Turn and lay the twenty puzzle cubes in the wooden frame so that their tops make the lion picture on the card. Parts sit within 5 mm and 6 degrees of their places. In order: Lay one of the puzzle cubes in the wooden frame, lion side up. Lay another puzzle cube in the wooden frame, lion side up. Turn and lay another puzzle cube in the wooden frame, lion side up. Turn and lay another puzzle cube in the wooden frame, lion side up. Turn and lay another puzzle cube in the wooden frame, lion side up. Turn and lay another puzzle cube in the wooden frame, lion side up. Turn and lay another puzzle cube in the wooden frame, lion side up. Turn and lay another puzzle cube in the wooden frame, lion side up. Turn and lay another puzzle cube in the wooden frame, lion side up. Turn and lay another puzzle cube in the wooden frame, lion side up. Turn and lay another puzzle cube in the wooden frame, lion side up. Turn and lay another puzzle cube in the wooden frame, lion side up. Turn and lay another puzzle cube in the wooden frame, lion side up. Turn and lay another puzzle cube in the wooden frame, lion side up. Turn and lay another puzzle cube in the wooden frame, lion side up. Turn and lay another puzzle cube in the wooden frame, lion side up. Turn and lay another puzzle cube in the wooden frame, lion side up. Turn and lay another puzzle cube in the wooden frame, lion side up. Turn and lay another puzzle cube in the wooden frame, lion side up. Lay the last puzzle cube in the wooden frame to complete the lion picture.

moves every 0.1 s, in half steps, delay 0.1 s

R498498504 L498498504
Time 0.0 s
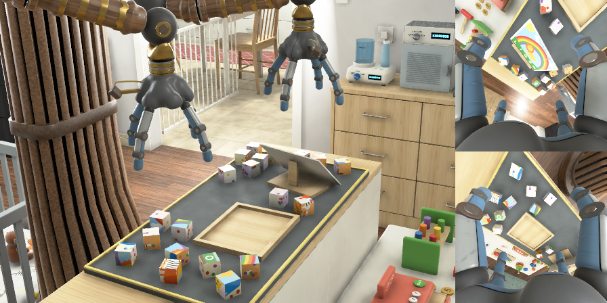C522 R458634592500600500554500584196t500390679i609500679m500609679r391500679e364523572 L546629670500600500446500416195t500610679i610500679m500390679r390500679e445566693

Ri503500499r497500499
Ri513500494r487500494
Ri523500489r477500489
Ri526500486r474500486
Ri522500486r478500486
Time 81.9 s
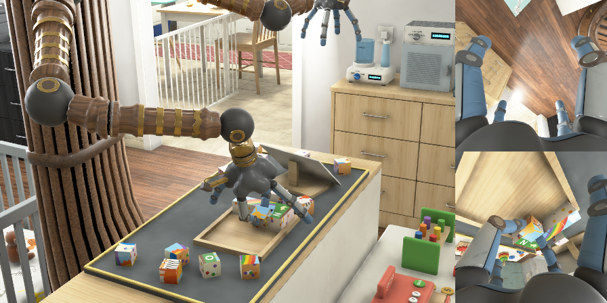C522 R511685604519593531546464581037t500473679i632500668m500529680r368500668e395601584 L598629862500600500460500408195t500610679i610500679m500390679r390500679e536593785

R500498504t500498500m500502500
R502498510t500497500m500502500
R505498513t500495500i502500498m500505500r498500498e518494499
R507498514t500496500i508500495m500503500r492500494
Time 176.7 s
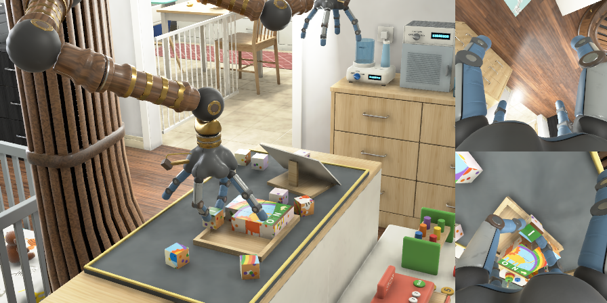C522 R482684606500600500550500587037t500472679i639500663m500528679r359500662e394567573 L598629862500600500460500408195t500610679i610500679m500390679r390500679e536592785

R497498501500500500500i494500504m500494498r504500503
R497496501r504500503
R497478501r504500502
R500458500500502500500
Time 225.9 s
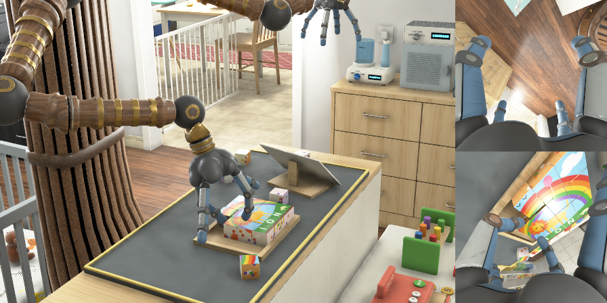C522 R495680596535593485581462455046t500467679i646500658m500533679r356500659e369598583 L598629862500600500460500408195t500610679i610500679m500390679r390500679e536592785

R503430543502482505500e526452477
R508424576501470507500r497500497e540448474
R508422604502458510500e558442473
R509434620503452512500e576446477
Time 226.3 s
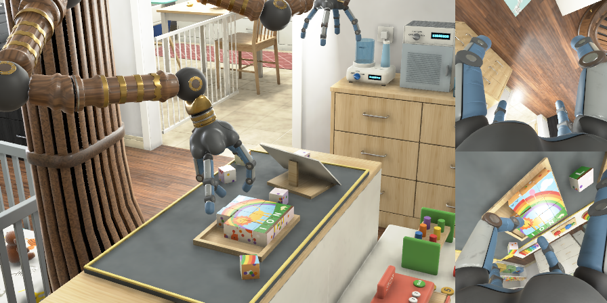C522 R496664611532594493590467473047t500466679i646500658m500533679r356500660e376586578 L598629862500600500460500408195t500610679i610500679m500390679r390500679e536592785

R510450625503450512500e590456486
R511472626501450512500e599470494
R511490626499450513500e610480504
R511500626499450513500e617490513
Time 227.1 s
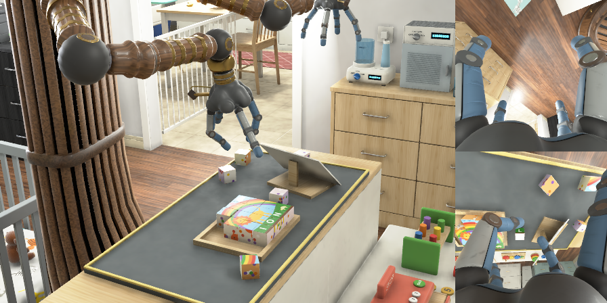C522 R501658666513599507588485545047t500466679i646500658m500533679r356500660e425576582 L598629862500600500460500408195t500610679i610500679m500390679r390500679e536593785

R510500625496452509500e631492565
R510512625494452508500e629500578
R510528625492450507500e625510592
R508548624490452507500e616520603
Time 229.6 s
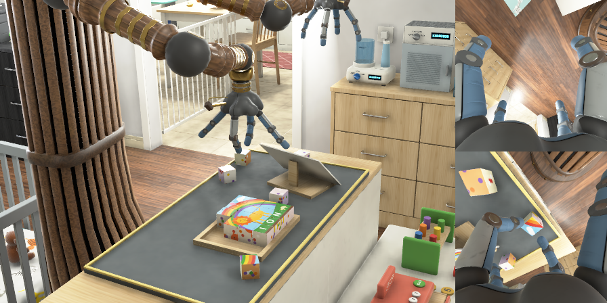C522 R505684714500600500542500591047t500466679i646500658m500533679r356500660e469587620 L598629862500600500460500408195t500610679i610500679m500390679r390500679e536593785

R498522499t500502500m500497500r498500498
R498512499t500508500m500492500
R496506498t500511500m500489500
Rt500502499m500496498r498500498
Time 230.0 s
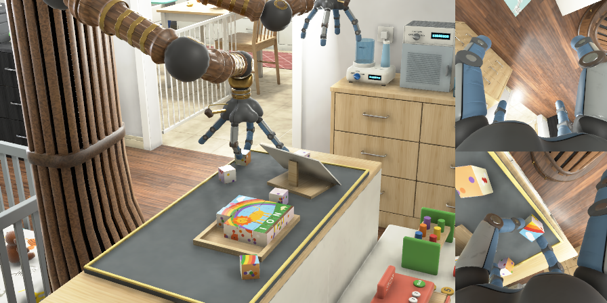C522 R505688714500600500542500591037t500472679i646500658m500528680r357500661e469589621 L598629862500600500460500408195t500610679i610500679m500390679r390500679e536593785

Rt500501498i497500503m500496497r501500500
Ri495500504r502500502
Rt500505499i494500505m500494499r502500501
R498494499i495500504m500495499
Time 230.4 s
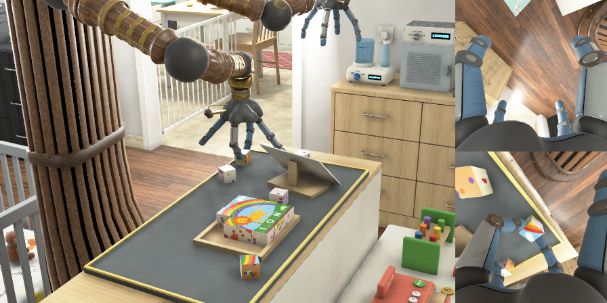C522 R505688714500600500542500591037t500471678i642500661m500528678r362500664e469589621 L598629862500600500460500408195t500610679i610500679m500390679r390500679e536593785

R498476499i494500504r500500499
R497454497500502500500e505474494
R495430482499514502500i495500503m500494498r496500497e500464480
R490414463498530504500i496500503e488460464
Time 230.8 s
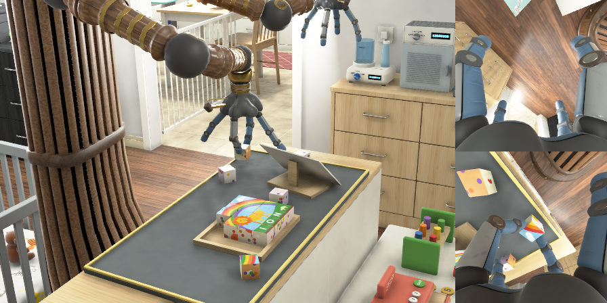C522 R505679713500600500546500589036t500472679i634500666m500528679r367500668e469584618 L598629862500600500460500408195t500610679i610500679m500390679r390500679e536592785

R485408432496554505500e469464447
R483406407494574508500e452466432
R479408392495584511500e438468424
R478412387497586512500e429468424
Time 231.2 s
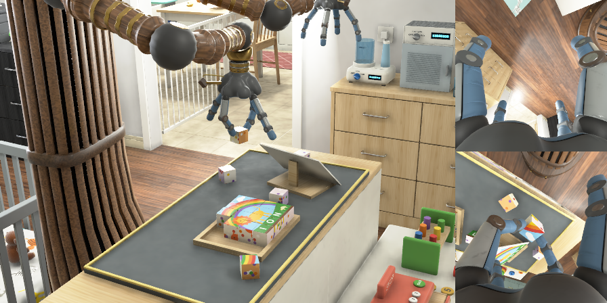C522 R502661698496600498578504562036t500472679i632500668m500528679r364500666e462578608 L598629862500600500460500408195t500610679i610500679m500390679r390500679e536592785

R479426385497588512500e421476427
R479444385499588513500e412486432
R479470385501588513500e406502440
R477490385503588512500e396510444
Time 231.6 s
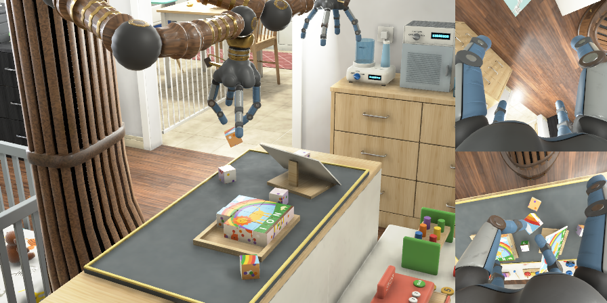C522 R497646670487599505599513492028t500475678i632500669m500523678r364500666e438573588 L598629862500600500460500408195t500610679i610500679m500390679r390500679e536592785

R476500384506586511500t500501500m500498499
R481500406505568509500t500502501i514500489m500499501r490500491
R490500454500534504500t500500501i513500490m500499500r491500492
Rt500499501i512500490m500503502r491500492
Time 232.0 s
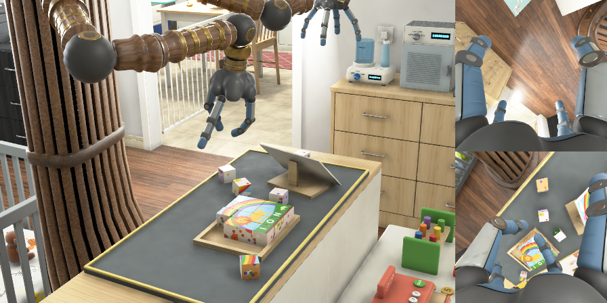C522 R493646652486598515583520448025t500477678i641500662m500522678r361500663e419576580 L597629862500600500460500408195t500610679i610500679m500390679r390500679e536592785

Rt500501500i505500496m500501500
R499498502500500500500t500503499i498500501m500497499r497500497
Rt500496500i501500499m500505500r495500496
Rt500489501m500511501
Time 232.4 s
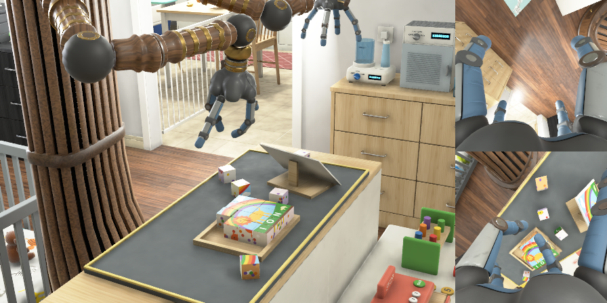C522 R494646652486598515582520447024t500478678i644500659m500522678r360500662e419576580 L598629862500600500460500408195t500610679i610500679m500390679r390500679e536592785

Rt500489501r495500496
Rt500494500i501500499r496500496
Rr498500498
hold
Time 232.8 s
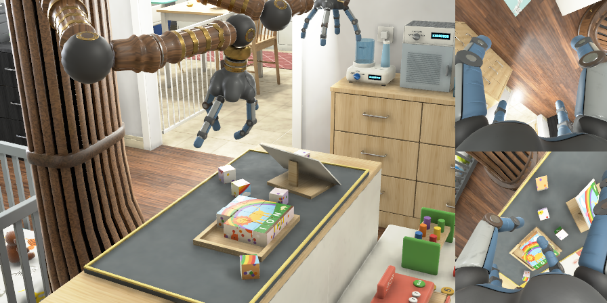C522 R493646652486598515583520447046t500467679i646500657m500533679r355500659e419576580 L598629862500600500460500408195t500610679i610500679m500390679r390500679e536592785

hold
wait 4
R502516501499488497500
R505534502498472495500
R512554503495450491500
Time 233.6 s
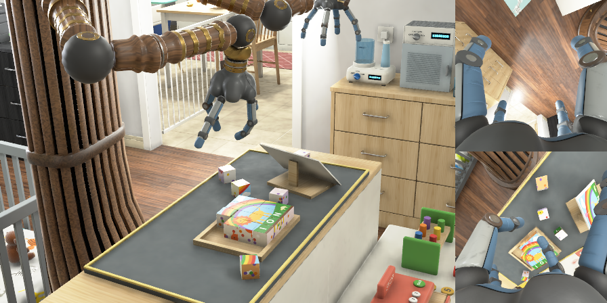C522 R494649652486598513586519453047t500467679i646500657m500533679r354500658e420578581 L598629862500600500460500408195t500610679i610500679m500390679r390500679e536592785

R518568504494432489500e536510516
R520576505496422485500e533506515
R520576505498420484500e525510513
R519576502500422485500e517516512
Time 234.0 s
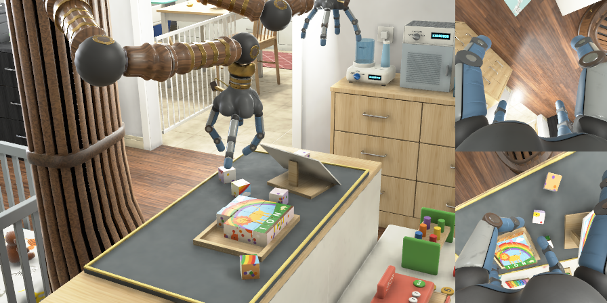C522 R498662653489599505599511495047t500467679i646500657m500533679r354500658e426579583 L598629862500600500460500408195t500610679i610500679m500390679r390500679e536593785

R517574501502426486500e512520512
R513560501503442488500e504516506
R506540501502464490500e502512505
R503520499501482494500
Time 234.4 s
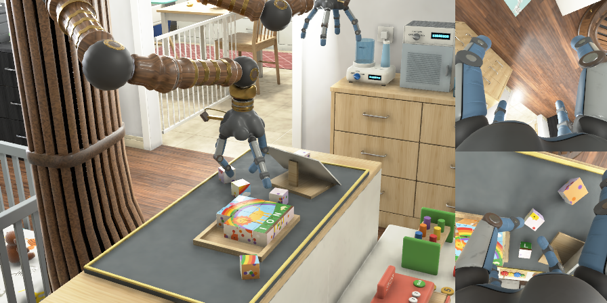C522 R502678653496600502588502547047t500467679i646500657m500533679r354500658e428582585 L598629862500600500460500408195t500610679i610500679m500390679r390500679e536592785

hold
hold
hold
hold
hold
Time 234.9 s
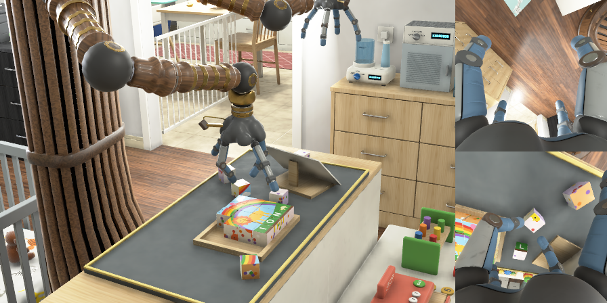C522 R503681653498600502584500554047t500467679i646500657m500533679r354500658e428583585 L598629862500600500460500408195t500610679i610500679m500390679r390500679e536592785

hold
R497514501500502500500
R497530503
R497534503
R497526501t500502500m500497500
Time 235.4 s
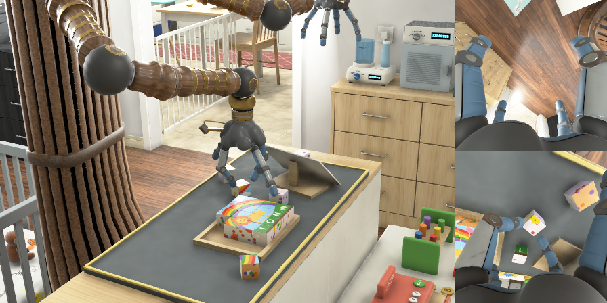C522 R503686654498600502585500553047t500467679i646500657m500533679r354500658e428586587 L598629862500600500460500408195t500610679i610500679m500390679r390500679e536592785

R498514499t500508500m500491500
R498504499t500504500m500497499
Rt500503499i497500503m500494498r504500503
Rt500502498i495500505m500495497r507500506
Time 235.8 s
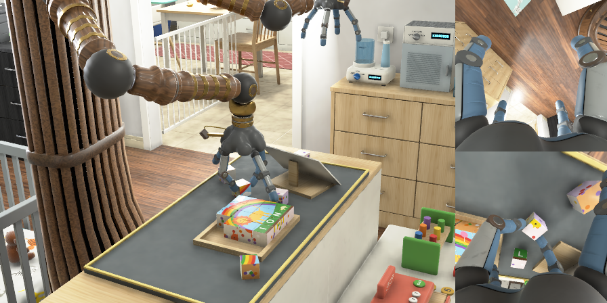C522 R503688653498600502585500553038t500471679i646500657m500529679r354500658e428587587 L598629862500600500460500408195t500610679i610500679m500390679r390500679e536592785

Rt500504498i493500505m500494498r508500506
Rt500504499i492500506r507500506
R498496499m500496499r508500506
R498482499i495500504r506500504
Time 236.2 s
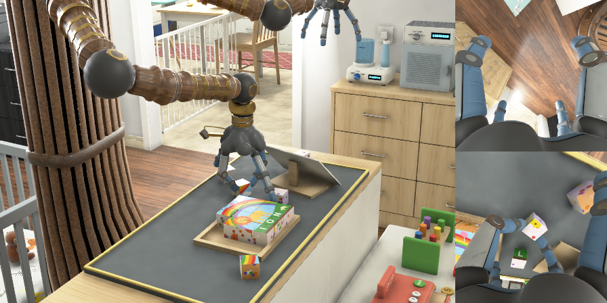C522 R503688654498600502585500553037t500472679i637500664m500528679r364500665e428587587 L598629862500600500460500408195t500610679i610500679m500390679r390500679e536592785

R495464496500502500500i495500504r503500502
R490444482500508500500m500495498r502500501e488468483
R481434463502514501500e470460473
R470440434502526501500e442468467
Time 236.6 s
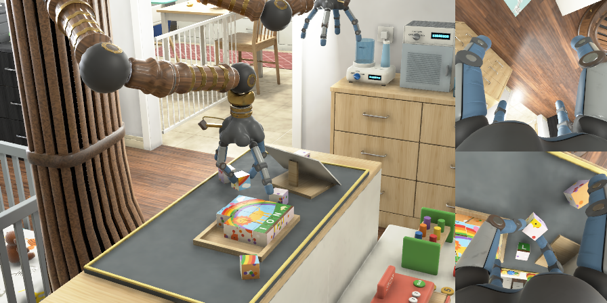C522 R502679651499600502587500549037t500472679i633500668m500528679r368500668e426583585 L598629862500600500460500408195t500610679i610500679m500390679r390500679e536592785

R461456410500536500500e419478466
R455474396500540500500e408486470
R454492392502542501500e410492477
R454500392502542501500e413496483
